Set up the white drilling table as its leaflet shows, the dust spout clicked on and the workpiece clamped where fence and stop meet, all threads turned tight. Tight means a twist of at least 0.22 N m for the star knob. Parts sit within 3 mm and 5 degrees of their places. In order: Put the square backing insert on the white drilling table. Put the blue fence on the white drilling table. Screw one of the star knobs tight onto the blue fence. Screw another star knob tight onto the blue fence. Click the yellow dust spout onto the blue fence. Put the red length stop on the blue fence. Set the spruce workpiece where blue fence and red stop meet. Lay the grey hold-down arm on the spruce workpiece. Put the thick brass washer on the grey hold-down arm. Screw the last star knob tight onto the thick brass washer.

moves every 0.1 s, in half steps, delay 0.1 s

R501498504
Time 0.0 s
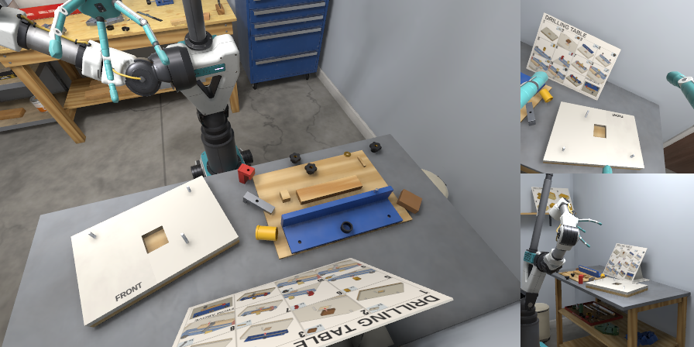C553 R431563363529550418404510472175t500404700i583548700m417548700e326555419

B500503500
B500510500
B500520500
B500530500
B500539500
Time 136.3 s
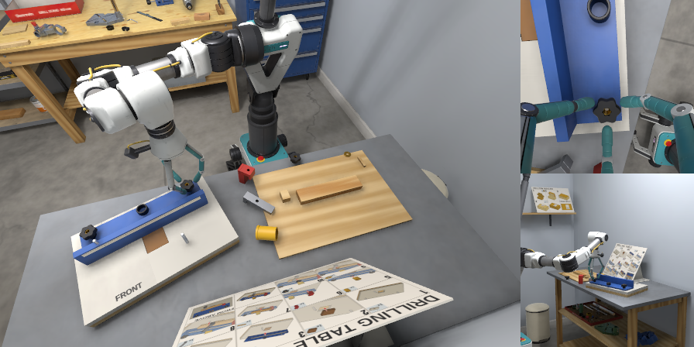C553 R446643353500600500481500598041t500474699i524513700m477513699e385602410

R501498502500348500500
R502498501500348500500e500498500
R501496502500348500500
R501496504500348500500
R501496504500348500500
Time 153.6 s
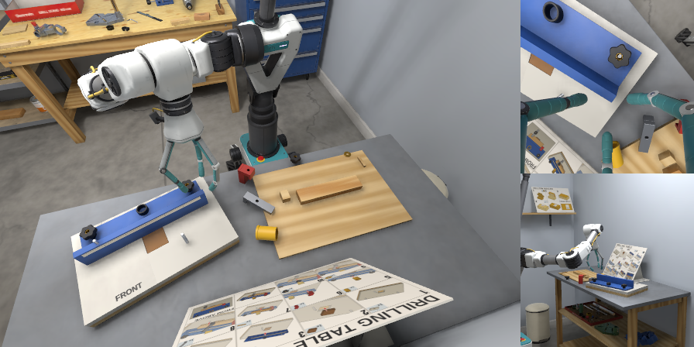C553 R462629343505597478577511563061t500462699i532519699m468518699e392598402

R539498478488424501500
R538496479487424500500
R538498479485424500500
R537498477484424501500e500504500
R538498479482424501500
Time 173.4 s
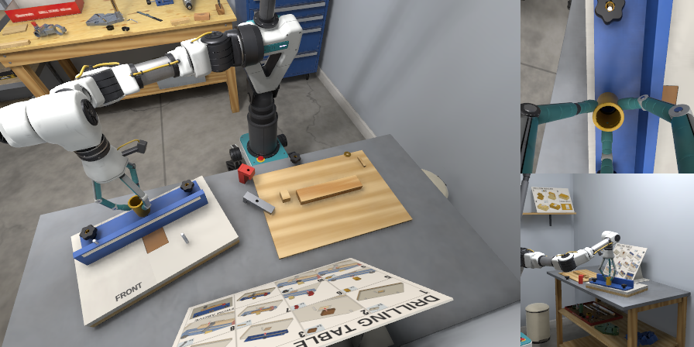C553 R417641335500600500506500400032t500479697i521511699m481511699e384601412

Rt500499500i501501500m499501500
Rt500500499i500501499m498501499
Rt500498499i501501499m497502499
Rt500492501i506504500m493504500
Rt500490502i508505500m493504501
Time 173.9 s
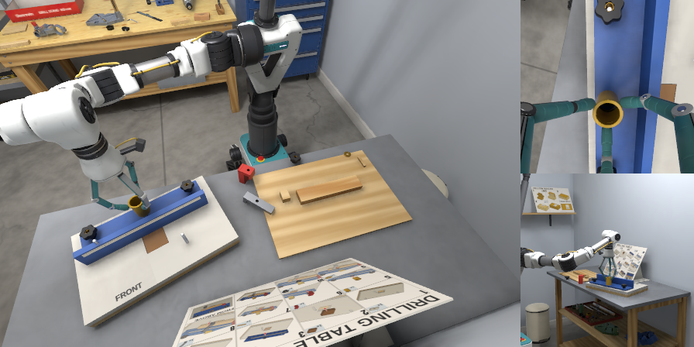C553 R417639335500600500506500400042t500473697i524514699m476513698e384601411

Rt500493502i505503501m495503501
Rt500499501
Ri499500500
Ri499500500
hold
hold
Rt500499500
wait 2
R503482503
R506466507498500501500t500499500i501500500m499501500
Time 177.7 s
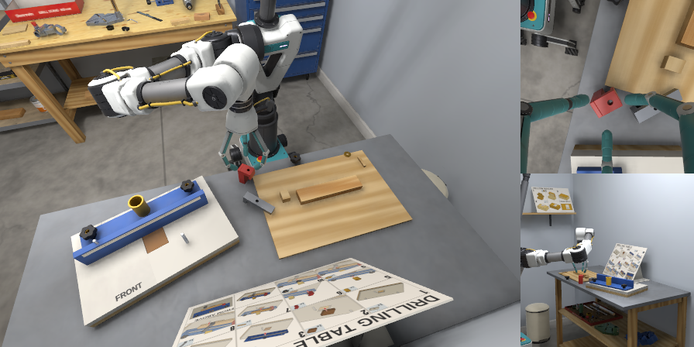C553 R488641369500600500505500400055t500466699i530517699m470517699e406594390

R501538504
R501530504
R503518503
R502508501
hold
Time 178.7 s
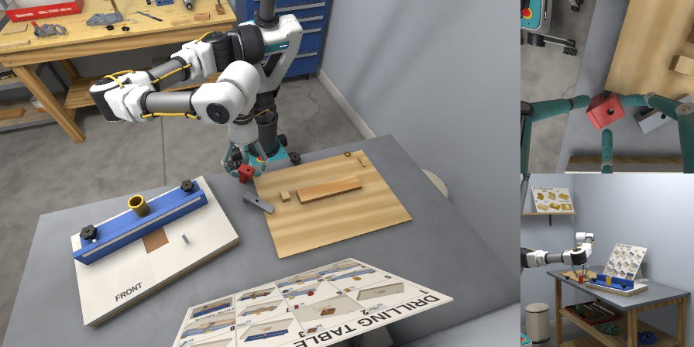C553 R488648369500600500505500400044t500472699i525514700m475514699e405597391

Rt500503499i496498499m503498499
Rt500506498i492495497m508495497
Rt500509497i488493496m512493496
Ri490494497m511493497
Ri491495497
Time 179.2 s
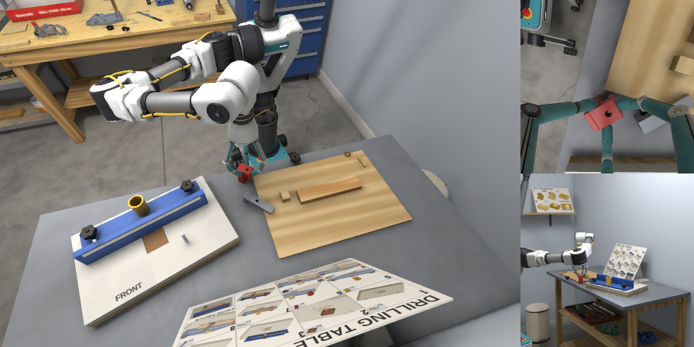C553 R488648369500600500505500400030t500478699i518510699m481512699e405597391

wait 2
R498486501498502501500m509492497
R493476498496506499500
R483458490493516498500
R473446485488528495500
R462436478484546494500
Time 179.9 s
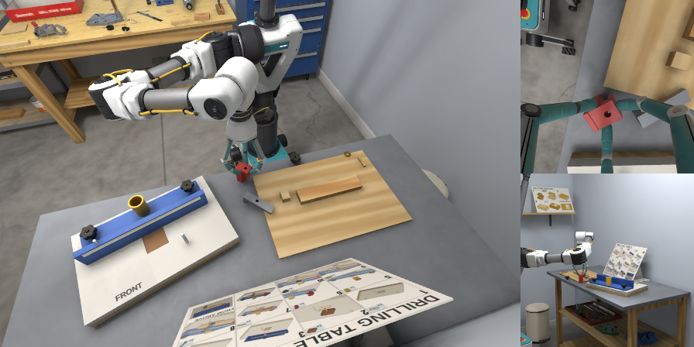C553 R486644368500600497500497400030t500478699i517510698m480511699e403595392

R455436474481560493500e460480535
R452440472481568491500
R452444472480570489500
R454446472480572487500
R457446473480572487500
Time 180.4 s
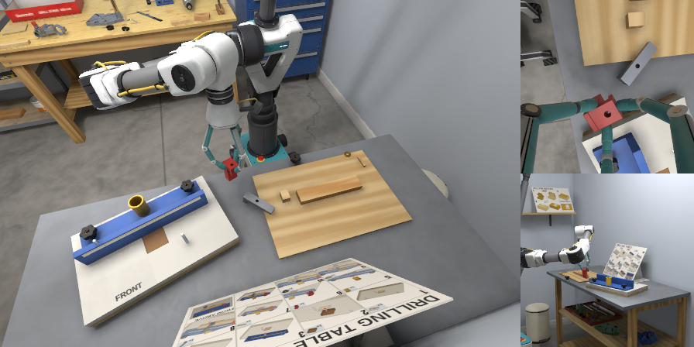C553 R477632361503599484457486411030t500478699i517510698m480511699e396592399

R455446474481572485500
R455446474483570484500i493495498m510492497
R454448472485572484500
R454448470487572483500
R451456467491574482500
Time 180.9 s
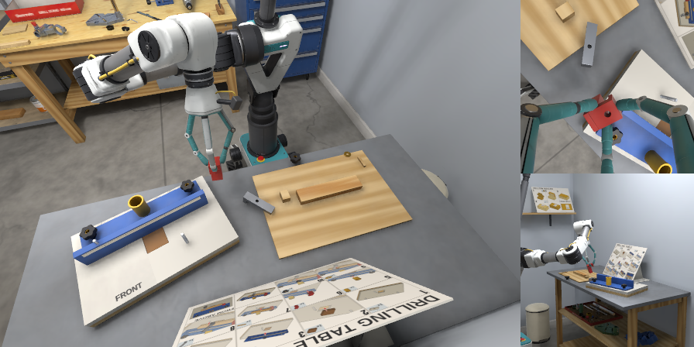C553 R467621354502595470417485446030t500478699i517510699m480511699e392591403

R446466464492574481500e480498518
R442476459494574479500
R442486457494574479500
R439494455496574480500
R437496456496574480500i493495498m509491497
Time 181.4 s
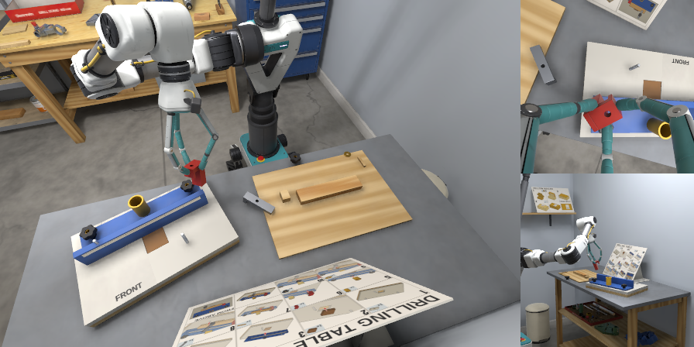C553 R457616346499594466400496492030t500478699i517510699m480511699e389591406

R437496456494572479500
R437496456494572479500
R437496456494574479500
R437496454494574479500
R437496454493574477500
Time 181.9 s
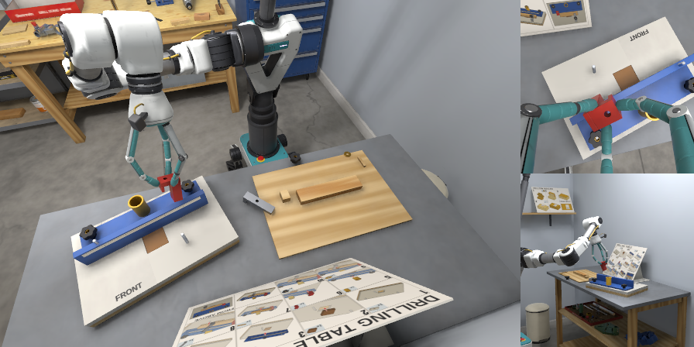C553 R441616335495594466413513548030t500478699i517510699m480511699e387593409

R435496455493574477500
R435496455496574478500i494495498m510491496e496498501
R437496454502572479500e506492492
R438496453506572477500
R440496453510570478500
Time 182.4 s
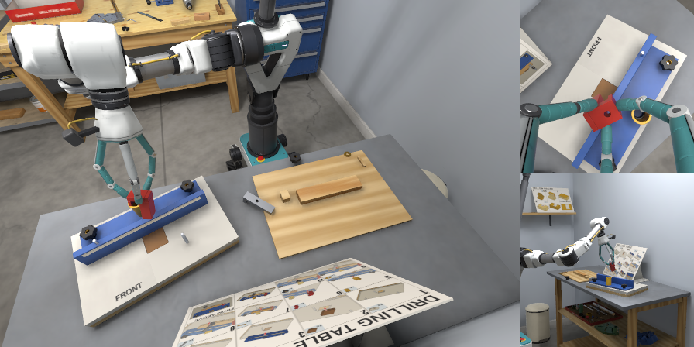C553 R428615324492594468453525585030t500478699i517510699m480510699e387592408

R440496453512570478500
R438494453515570479500
R439496455515572481500
R441500455518572482500
R443512454518570484500i495495498m510491496
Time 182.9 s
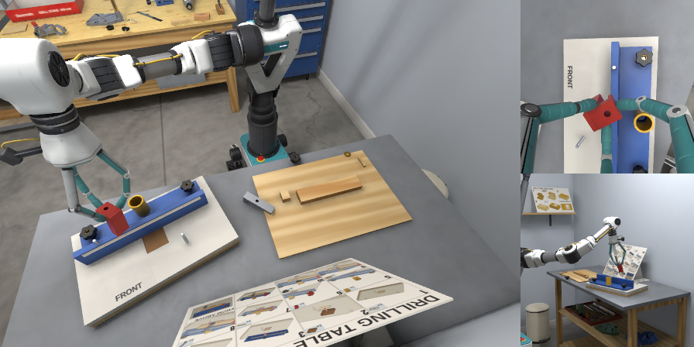C553 R416615316495598480500520598030t500478699i517510699m480510699e393589403

R443524456519566486500
R452544464518552489500
R461556474514538492500
R475556484510522497500
R485544492506512498500
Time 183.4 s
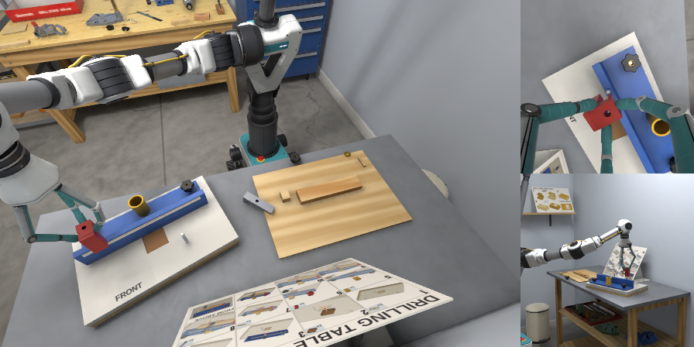C553 R404624307501600497544503590030t500478699i518509699m481510699e405586393

R496526499
Ri495496499
hold
hold
R501496504
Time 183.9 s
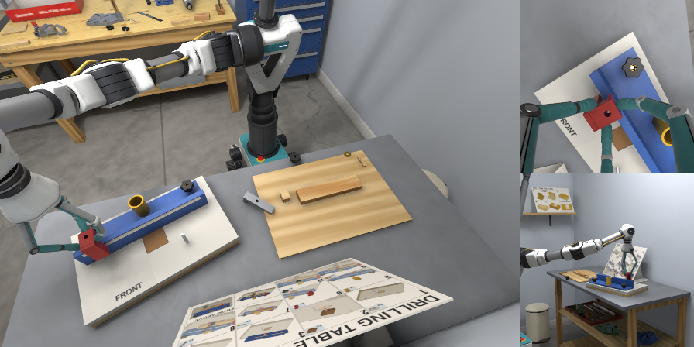C553 R403629306501600499547501588030t500478699i518509699m481510699e406587392

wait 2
R502498506
R500502508501498502500
R501508510
R500510508502496501500
R500512508
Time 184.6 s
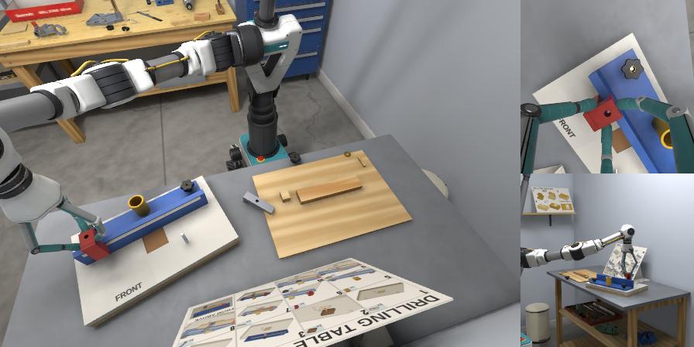C553 R403630307500600499546501589030t500478699i518509699m481510699e405588393

R502510506
R502512506
R502510506
R502512506
R504512505
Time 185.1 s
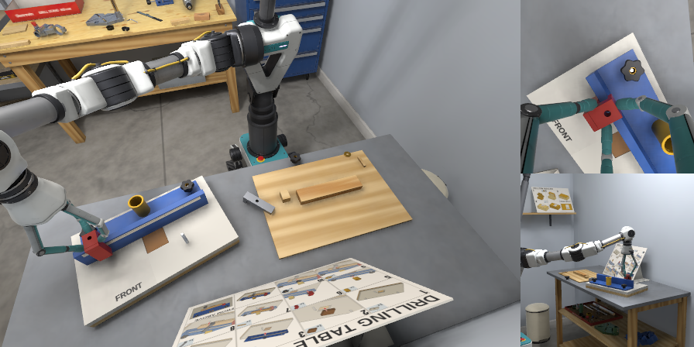C553 R402633307500600500546500589030t500478699i518509699m481510699e404590393

R504512505
R501512504
R501510504
R501510504
R501510504t499507498i497498499m508492497
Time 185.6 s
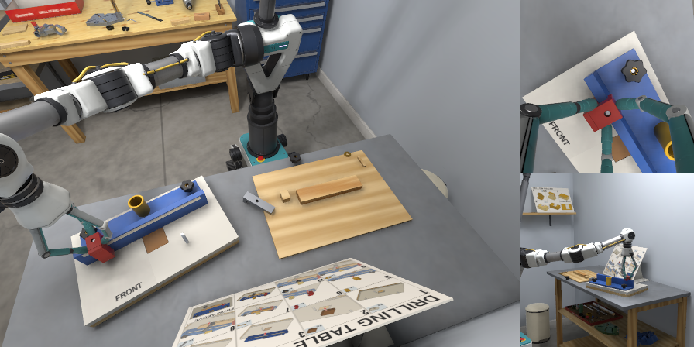C553 R403636307500600500546500589030t500478699i518509699m481510699e403591393

R501512504t500506499i498499499m506493498
R501512504i498498499
Rt500507498
Ri497497499m507493497
R501496504t500508498i496497499m508492497
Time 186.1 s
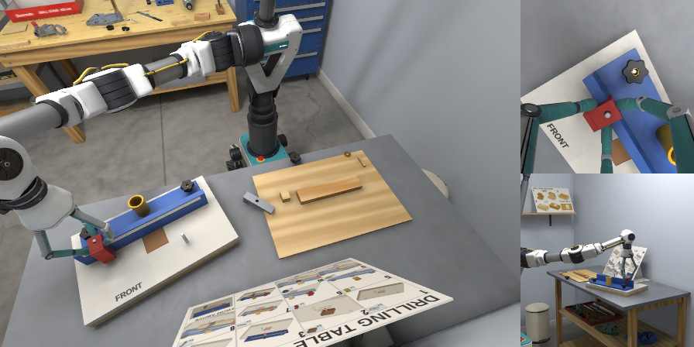C553 R403638307500600500546500589030t500478699i518510699m480511698e402592394

hold
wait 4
R503498503t500504499i498498499m504496499
Rt500501500i499500500m500500501
Rt500499500i501501500m499500500
Rt500498500i502501500m499500500
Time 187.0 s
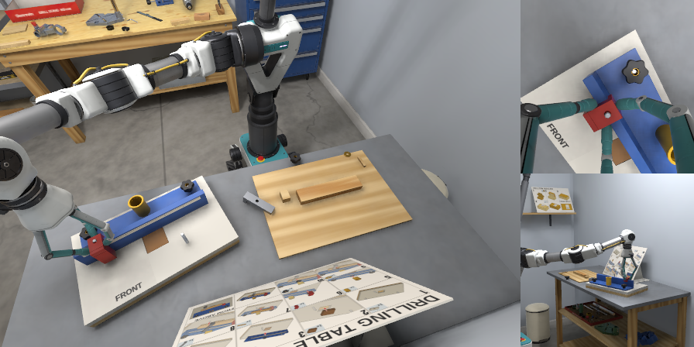C553 R403638307500600500546500589032t500477699i518510699m479512699e402592394

Rt500498500i502501500m498501499
Rt500497500i503501500m498501500
Rt500494500i507504500m494503500
Rm496503500
Rm497502500
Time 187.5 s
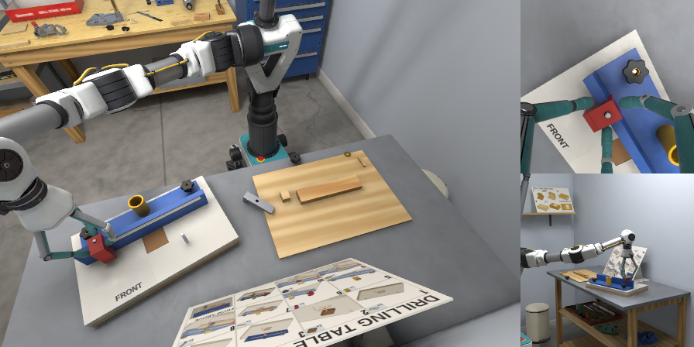C553 R403638307500600500546500589046t500470699i526514699m474515699e402592394

hold
Ri501501500
hold
Rt500499501m499501501
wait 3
R504482505
R506468507498500501500t500498500i502502501m498501500
R522446512494498502500t500492500i507504501m493504500
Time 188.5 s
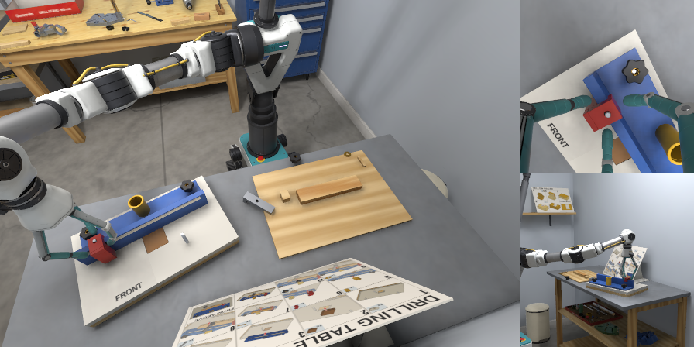C553 R403636307500600500546500589051t500468700i528516699m472516700e403591394

R542434521489496505500t500487500i511506500m489506500
R570434532481492508500
R594446543475488507500
R615464552473484508500
R629482558471482506500
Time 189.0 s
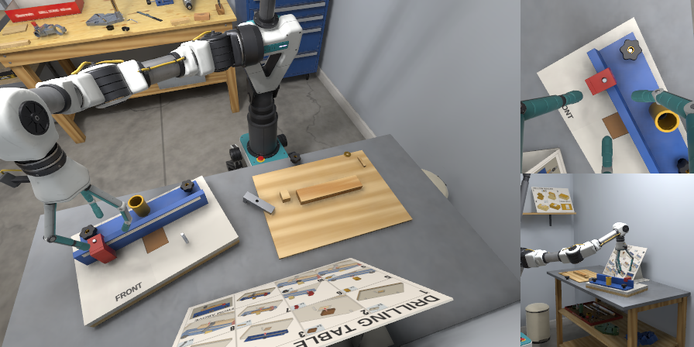C553 R417625312496599486540515591076t500455700i539522700m461522700e396592399

R638492560472480504500
R643498562472478504500
R643500560477478500500
R643500560481478499500e501504498
R642500557489478497500e520494482
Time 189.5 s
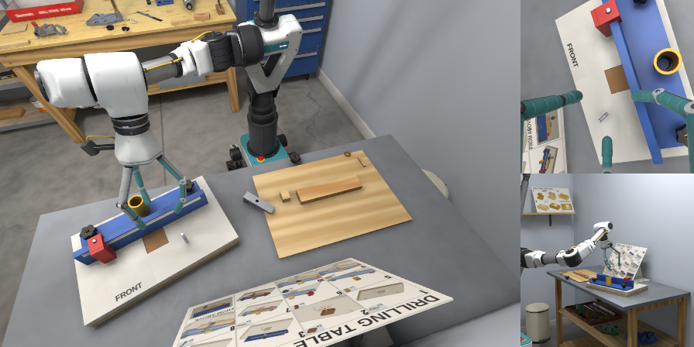C553 R443624321495594467527533591076t500455700i539522700m461522700e392595403

R642500557495478497500
R639498553501478496500
R636498552503478495500
R634498553503478495500
R637498554503478497500
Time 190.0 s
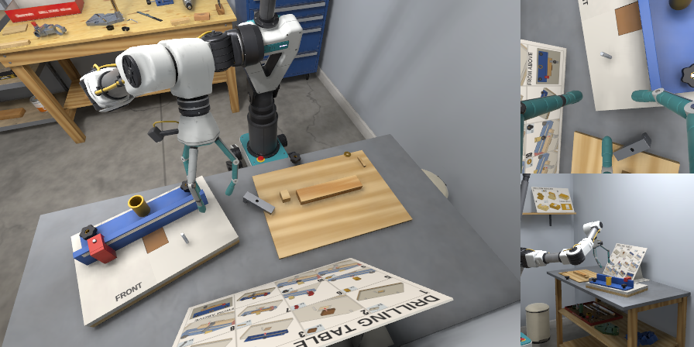C553 R475624333503593464512535593076t500455700i539522700m461522700e401593395

R639498553503478497500e568488453
R640498553503478497500e572486454
R640498553505478496500e580488454
R640498553508478498500e590490453
R639498549515480502500e607486452
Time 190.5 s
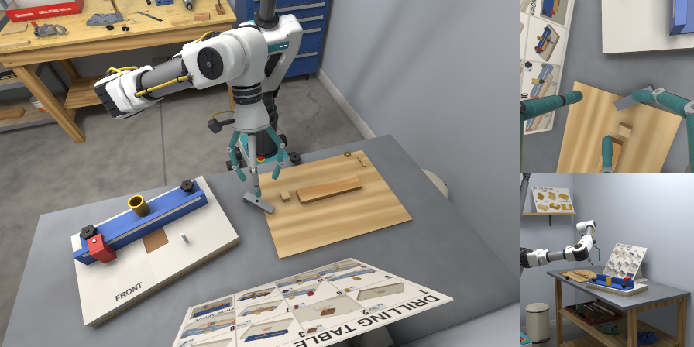C553 R504624344510594468497532595076t500455700i539522700m461522700e418590384

R639502547524480503500e617476458
R634512544529480508500e623470464
R629528542532478511500e626480469
R621548537533478513500e624486476
R614564533534480515500e624502481
